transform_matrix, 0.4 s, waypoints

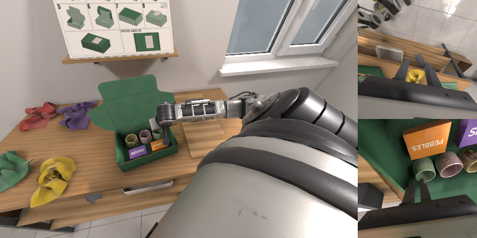R 426 -314 70, 48 -23 -85, 44 90 0, 14. L 368 273 170, 10 -19 -98, 63 77 -9, 40. Base. Head -49 45. Camera 93 -61 533, 46 -53 -71, -75 -66 0
right matrix: -0.760 0.444 0.475 0.426 0.377 0.896 -0.233 -0.314 -0.529 0.002 -0.848 0.070; gripper: 0.014
left matrix: -0.767 0.633 0.102 0.368 0.609 0.769 -0.195 0.273 -0.202 -0.087 -0.976 0.170; gripper: 0.040
base: 0.000 0.000 0.000
head: -0.854 0.786

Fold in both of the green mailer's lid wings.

right matrix: -0.759 0.444 0.475 0.427 0.378 0.896 -0.234 -0.315 -0.530 0.002 -0.848 0.157
head: -0.851 0.786
